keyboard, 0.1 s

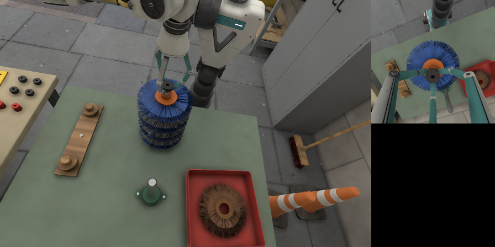R 20 461 423, 0 100 0, 58 0 -81, 33, tips 0 -23 199, 19 11 199, -20 11 199. Base. Camera 782, 15 84 52, 99 -17 0

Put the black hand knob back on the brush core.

> f2 s1 x15
